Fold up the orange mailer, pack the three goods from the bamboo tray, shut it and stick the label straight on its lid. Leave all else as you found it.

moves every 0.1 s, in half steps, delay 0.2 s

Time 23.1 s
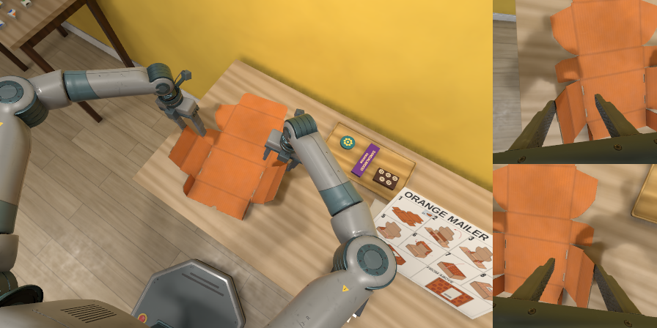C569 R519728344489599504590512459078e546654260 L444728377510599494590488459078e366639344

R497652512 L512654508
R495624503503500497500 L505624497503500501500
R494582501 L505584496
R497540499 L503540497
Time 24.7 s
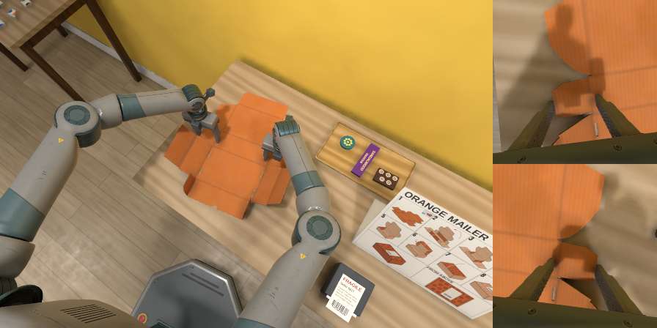C569 R519759353495600502591505459080e532669269 L450759383504600497591495460080e381658341

R479444503 L516446486e507472501
R481466502 L516466486
R487486501 L509488491
R499514498 L499514498
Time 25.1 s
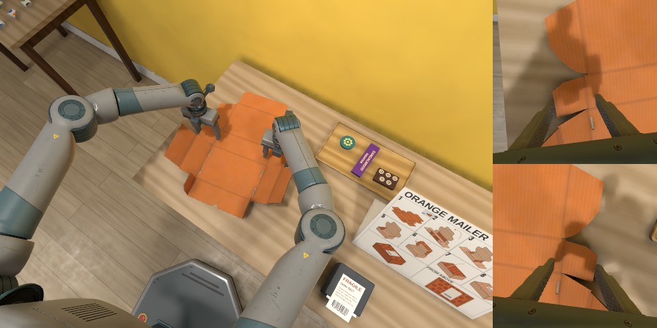C569 R518751354495600503591506459079e534665269 L452751382505600498591495460079e380652342

R510534493 L488534503
R517546490 L480546505
R517548490501500502500 L480548505
R510536493 L487538501
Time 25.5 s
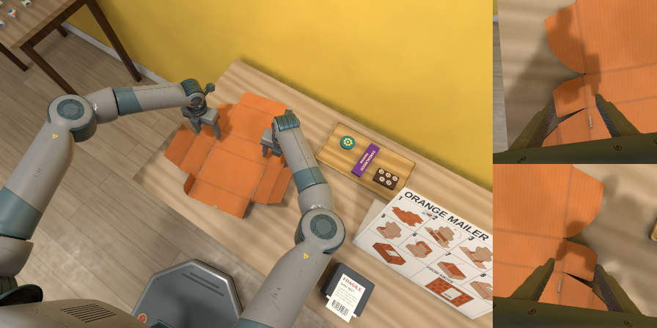C569 R518754353494600503591506460079e534667269 L451753383505600498591495459079e380654342

R500522496 L497522497
R487506501 L507508492
R484502503 L514500491
R484498503 L514498491
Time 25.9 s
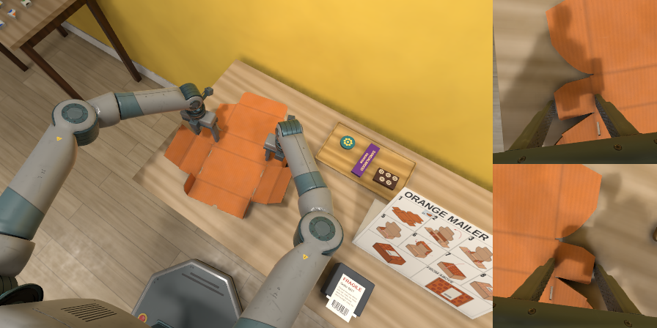C569 R520759353494600503591506459078e533670268 L449759383506600498591494459078e380658342

R487494501e493492508 L508492494
R490478502e496486506 L505476496
R487460501 L507460492
R482444504 L513444490
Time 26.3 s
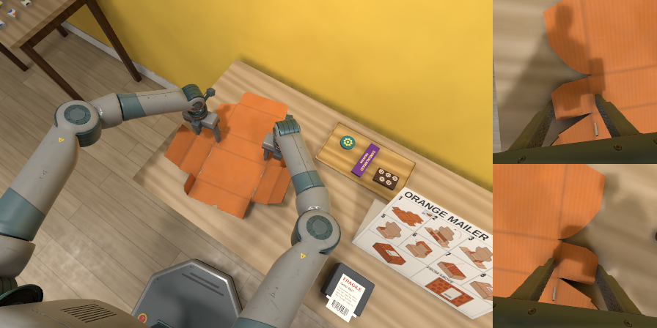C569 R519759353494600502591506459079e532669269 L451758383505600497591494460079e381657341

R478438506 L518438487
R475440507502500504500 L525438486498500496500e511470499
R472444511503500505497 L528444485497500493497e509476500
R466454512505500511500 L532454483495500489500e509484500
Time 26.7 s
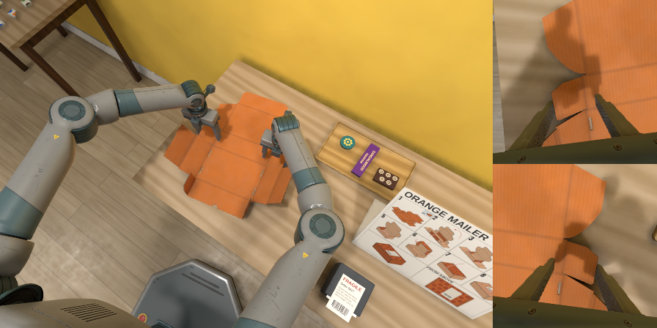C569 R517751354494600503591507459078e534664269 L453751382506600497591494460078e380652342

R460462514506500513489 L535462481494500487490
R453474517508500516500 L545474477492500484500
R444486522509500520487 L552488474491500480488
R438508524509500524500 L557508471489500476500
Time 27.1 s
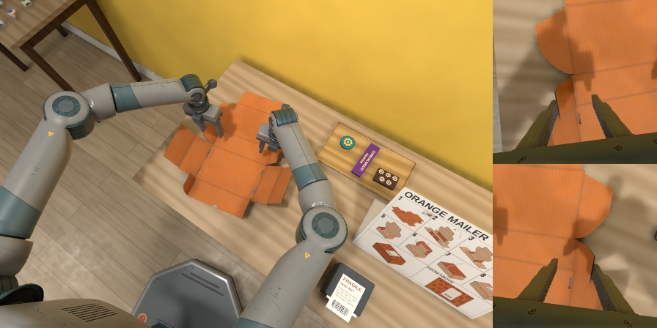C569 R511744356489599505591513460067e534663270 L458744379511599495591488460066e380649342

R438528524513500527486 L559528470489500472486
R442556522515500533500e479566498 L555556472487498466500
R449576519517500536500e479576492 L550576475485498463500
R462576513513500529500 L537576481487500471500
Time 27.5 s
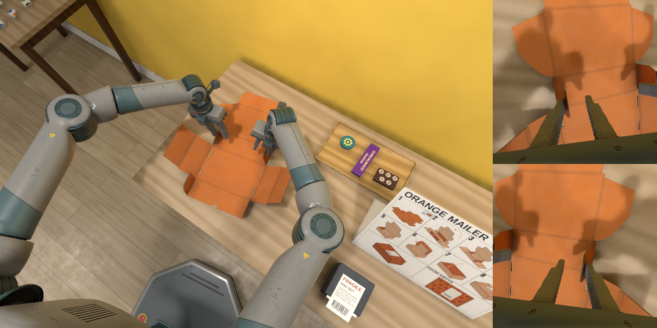C569 R500747361473596512587529461040e532669270 L469747375526596488587471461040e380656342

R476562509 L523562487
R490526502 L508526494
R496506500502500504500 L501508497
R497504499 L501504497
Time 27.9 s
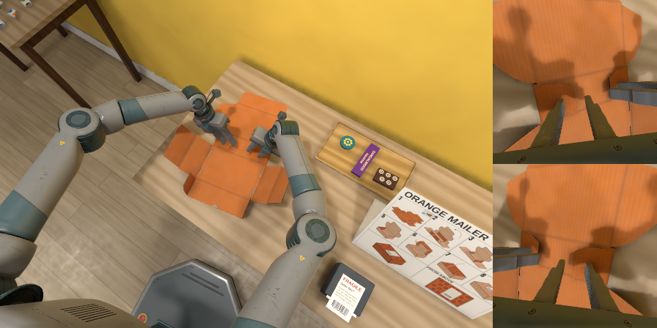C569 R497755363462591517583541463040e530676268 L473755373537591483583459463040e380666340

R500496496499500503500 L497500499499500498497
R515456489498500496500 L483476506503500505500e496474506
R529408478495500489497 L466448513507500515496
R525370460494500483500 L448422522510500522500
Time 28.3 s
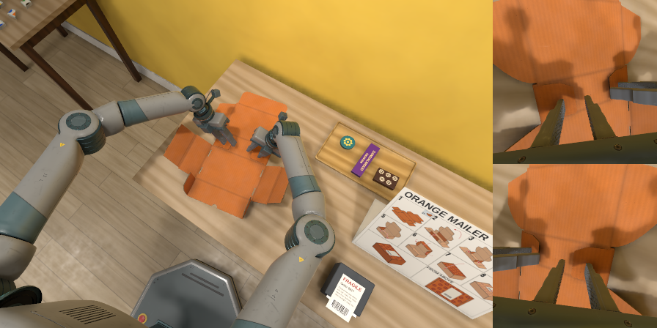C569 R497755363462591517583542463040e531676268 L472755373538591483583459463036e379666340

R501364440493500481493e554412479 L443410524512500525491
R452402421493500485500e546432476 L446414536512500525500
R409444412494500492493 L460426552510500522485
R382480407 L483452572508500516500
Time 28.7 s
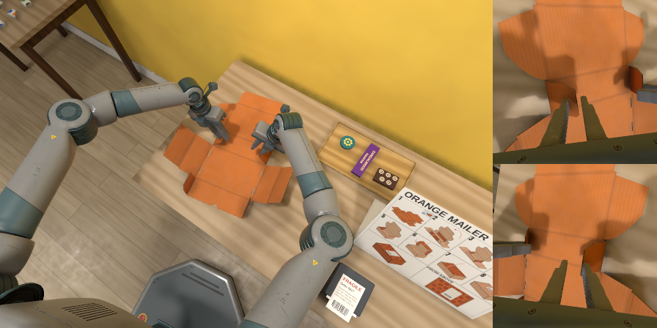C569 R499736357470594514586533462030e541662264 L465744377527595488587470462024e376653343

R372494409497500499493 L505478582504500509493
R369500407 L514514573
R365502404497498499494 L514546555
R360500402497498499500e480506518 L506574528
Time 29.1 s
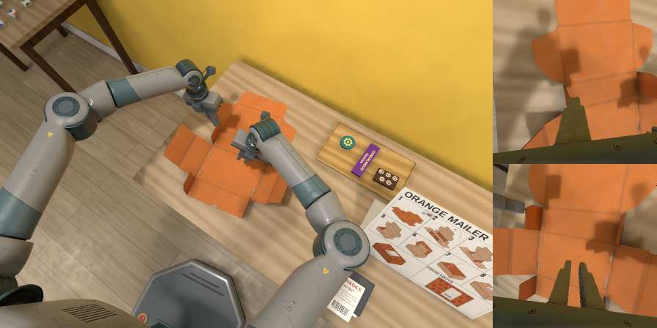C569 R482732343473595513587530461016e544661261 L463737389519598491590479461000e387652340

R358500403497498499491e471504527 L498588505
R358500403499500498500e458504537 L494574492
R357504405e449514541
R357518421e432528549
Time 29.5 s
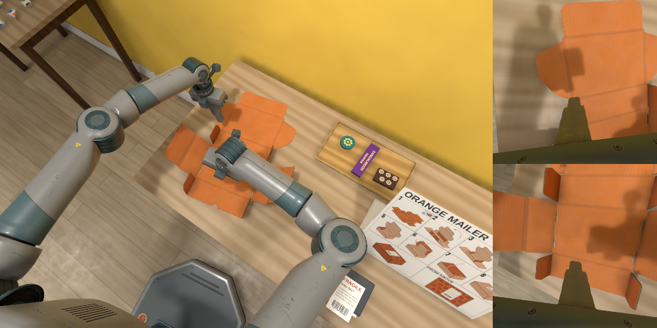C569 R459732327474596512588529461000e540661265 L464748394519598491590479461000e398662336

R359542442498500501500e419544553
R387578471e419560544
R424614493
R464602503
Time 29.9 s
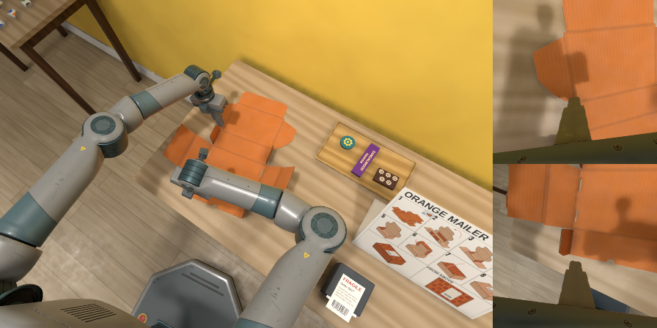C569 R436736316475596512588528461000e528667273 L464752393519598491590479461000e398664336

R486564504
hold
hold
hold
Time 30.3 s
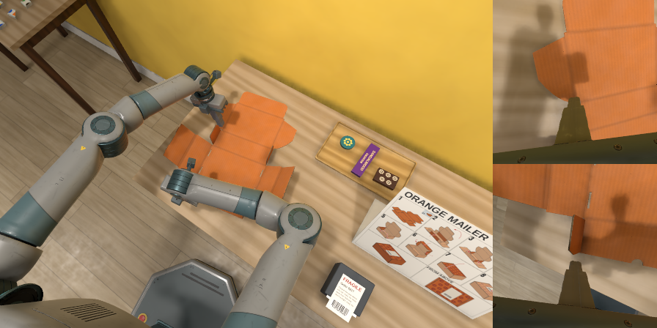C569 R430751316474596511588528461000e523675274 L464752394519598492590479461000e398664336

hold
R501500497 L497498495
hold
R500498496
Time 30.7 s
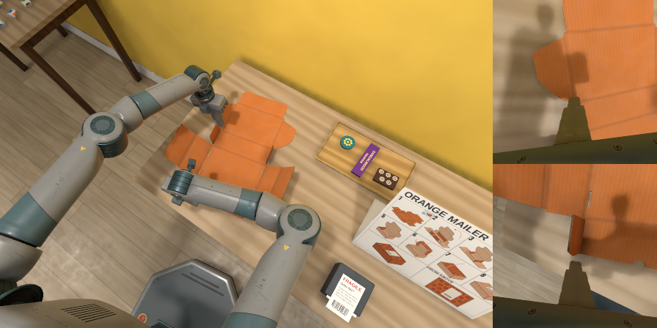C569 R430752316474596511588528461000e523675273 L464752394519598492590479461000e398664336

hold
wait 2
R505498511499498498500 L491496491
R510496526501496497500 L486494484
R513482534504496494500 L484482479504498498500e449472524
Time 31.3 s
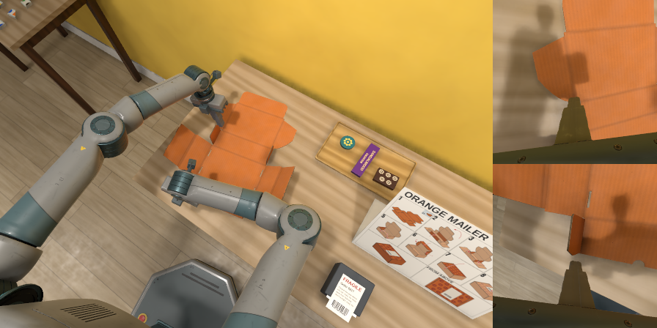C569 R430751316474596511588528461000e523675273 L464752393519598492590479461000e397664336

R512468532507498490500 L486468474506498499500e439458526
R515456533509500482500 L485458467511500504500
R518454538511502475500 L484456461513500509500
R524458546513504467500 L483460455515500513500
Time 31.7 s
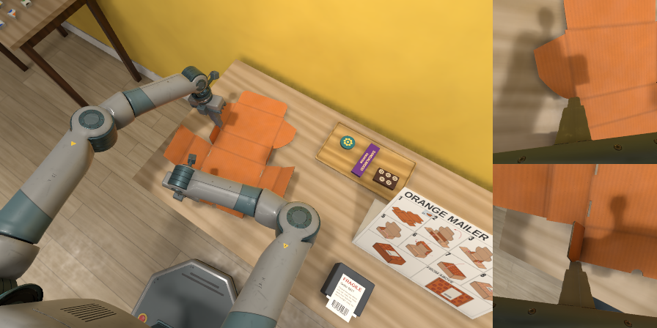C569 R431749320477597512589526463000e522671276 L462749392519598495590480461000e386657340

R526464552518506463500 L482464451513500514500
R528474555523506459500e442442540 L478470444514498516500
R529482557529508458500e438450538 L474476439514498516500
R530488559532506461500e445464530 L472482429511498515500
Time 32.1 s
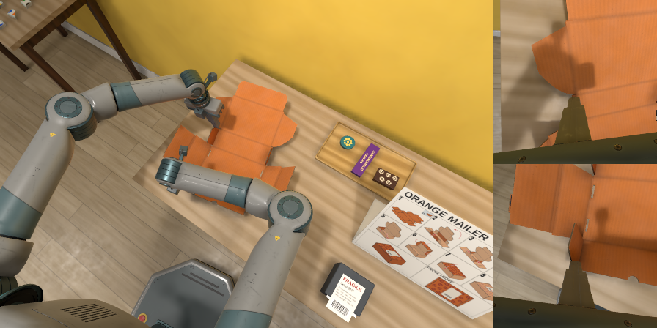C569 R434742327494598519592513463000e514662282 L460742386514599504591489460000e380646342

R532494560538506467500e455482521 L467488420507500515500
R532496560540504473500 L463498411499500512500
R530496561543502478500 L464510409493500510500e481484502
R531504563544502480500 L465518410488500508500e481494502
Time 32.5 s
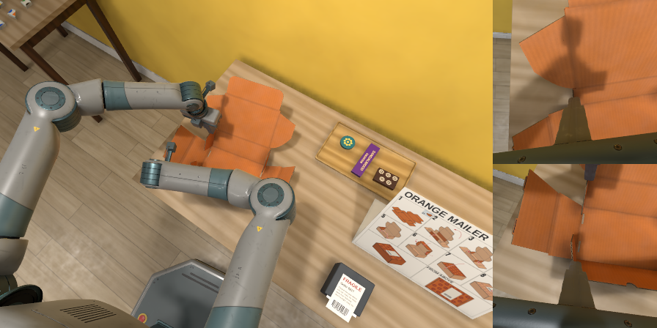C569 R438740336514592536592501461000e506657286 L455738376507599512592498460000e376638343

R530510559540502481500 L467522418487500506500e486500502
R522510543529500487500 L475518441489500505500
R514510525516500492500
hold
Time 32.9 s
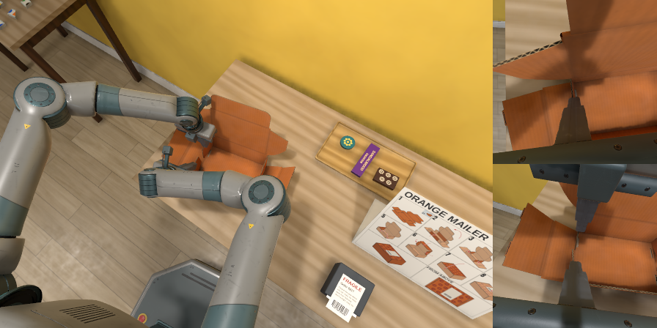C569 R443739346525579557592500461000e503658287 L449741361503600506592500460000e372636343

hold
hold
hold
hold
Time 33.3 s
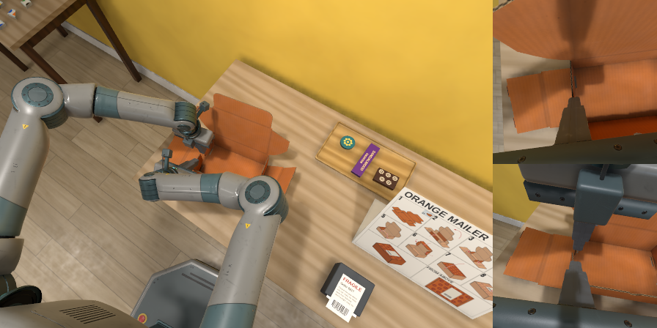C569 R443739348526577559592500461000e503658287 L449741359502600505592500460000e372636343

L500504496495502503500
L500508491491504504500
L498514486491504504500
L498518486
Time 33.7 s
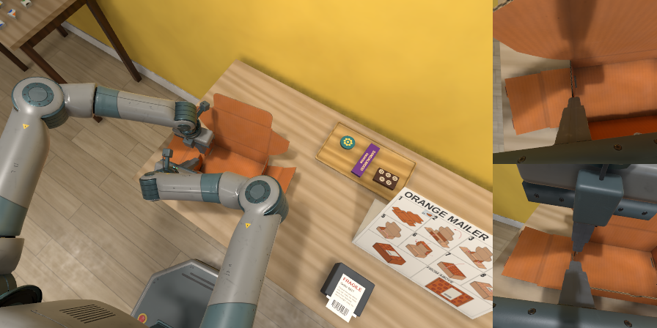C569 R443739348526576559592500461000e503658287 L448741359502600503592500460000e372637343

L498522490
R501506493495500503500 L498524496
R496488473475500514500
R495468447453502526500 L502516504
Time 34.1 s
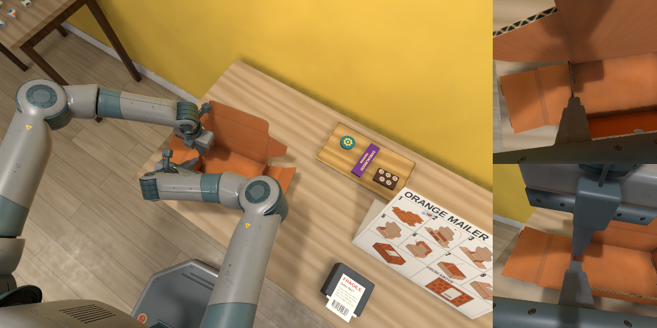C569 R443739348526576559592500461000e503658287 L448743357500600500591500459000e373639343

R516456411438500538500e592460466
R544456391433498542500
R579464384441498543500
R604472392449496541500
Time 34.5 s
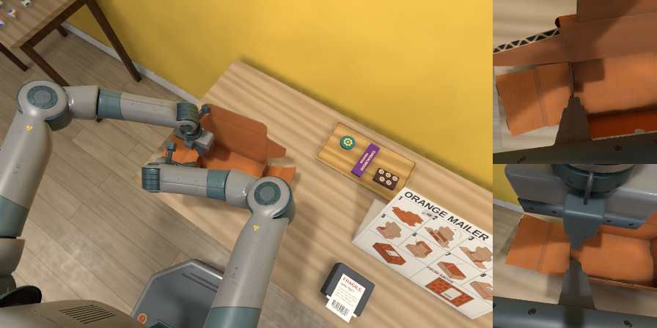C569 R444735339515591539592502460000e515654283 L448744357500600500591500459000e373639343

R628476419468496535500
R642478445483498530510e645498380
R651478465496498524507
R655478477501500522500
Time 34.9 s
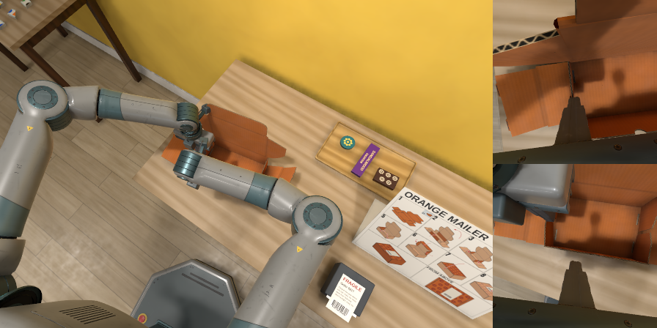C569 R464730322492599514591513460002e539654266 L448744357500600500591500459000e373639343

R655480479503500521500
R656480480503500521504
R656480480505500520500
R656480480505500520503e565502379
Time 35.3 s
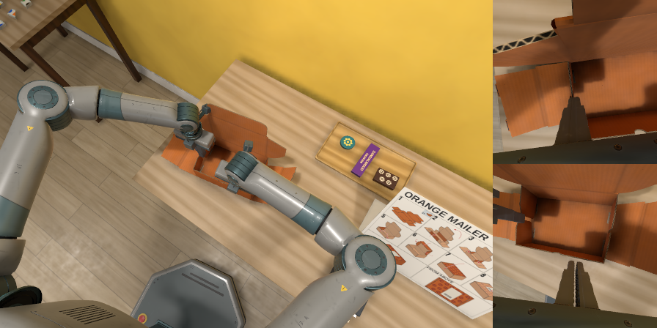C569 R486727319481597515589523460005e558654245 L448744357500600500591500458000e373639343

R654478481504498518500e552502392
R655480483505498520503e540500406
R653490487503498521500
R645508490506500523507
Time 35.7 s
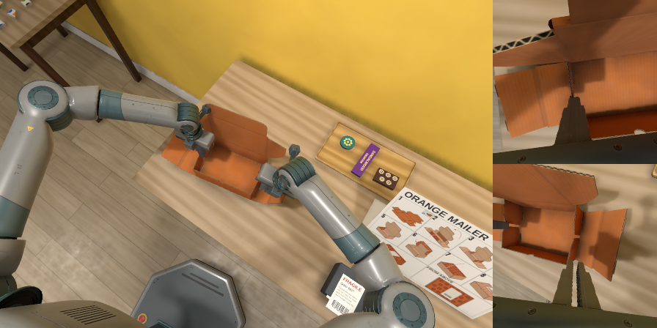C569 R511724316470594517586534462011e568654226 L448744357500600500591500458000e373639343

R619546504511500533500
R584586520517500541506
R533614542521500545500
R490618555523500545500
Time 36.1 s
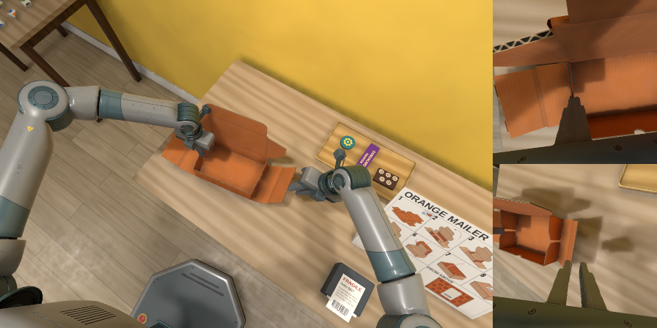C569 R534727315455587520579549464024e570661217 L448744357500600500591500458000e373639343

R475586547517502532500
R478548528510502517500
hold
hold
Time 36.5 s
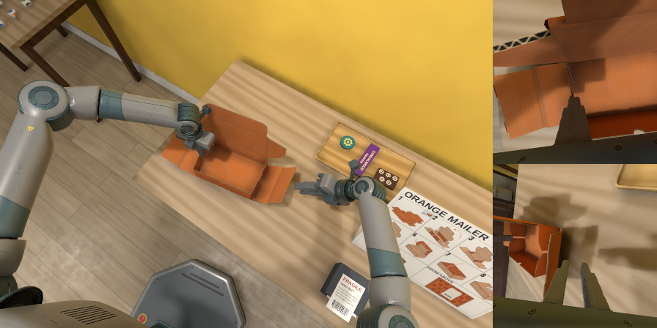C569 R535744322437572528566569470024e565676221 L448744357500600500591500458000e373639343

hold
hold
hold
hold
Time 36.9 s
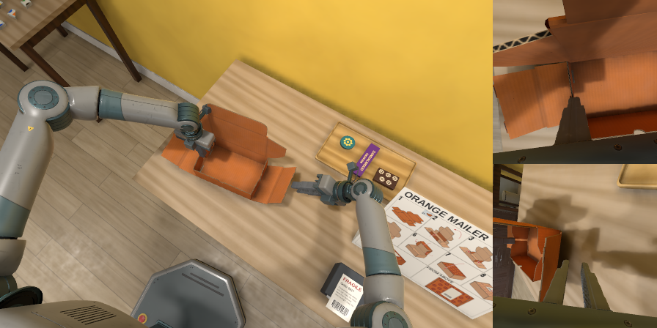C569 R534745323436571530565571471024e565677221 L448744357500600500591500458000e373639343

R495498504
hold
hold
R497500503
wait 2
